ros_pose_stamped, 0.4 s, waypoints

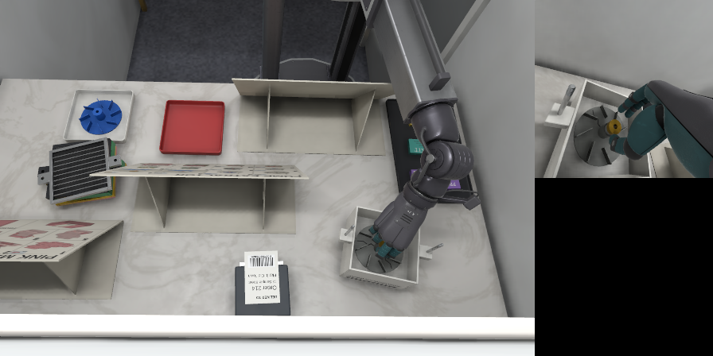R 855 27 126, 0 -1 -100, 81 -58 0, 40, tips 15 20 122, 24 75 123, 6 75 123, -9 32 78, -18 32 70. Base. Camera 1032 -267 902, -40 4 -92, 3 100 3
pose: {position: {x: 0.8553, y: 0.0273, z: 0.1262}, orientation: {x: 0.889, y: 0.457, z: -0.003, w: 0.003}}
gripper: {position: 0.0400}
thumb: {thumb_x: 0.0150, thumb_y: 0.0202, thumb_z: 0.1217}
index: {index_x: 0.0235, index_y: 0.0752, index_z: 0.1232}
middle: {middle_x: 0.0062, middle_y: 0.0752, middle_z: 0.1229}
ring: {ring_x: -0.0088, ring_y: 0.0315, ring_z: 0.0783}
little: {little_x: -0.0181, little_y: 0.0324, little_z: 0.0702}
base: {forward: 0.0000, left: 0.0000, turn_left: 0.000}

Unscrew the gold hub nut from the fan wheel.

pose: {position: {x: 0.8547, y: 0.0267, z: 0.1070}, orientation: {x: 0.889, y: 0.458, z: -0.002, w: 0.004}}
gripper: {position: 0.0403}
thumb: {thumb_x: 0.0148, thumb_y: 0.0196, thumb_z: 0.1221}
index: {index_x: 0.0235, index_y: 0.0746, index_z: 0.1232}
middle: {middle_x: 0.0062, middle_y: 0.0752, middle_z: 0.1225}
ring: {ring_x: -0.0084, ring_y: 0.0316, ring_z: 0.0780}
little: {little_x: -0.0181, little_y: 0.0329, little_z: 0.0710}
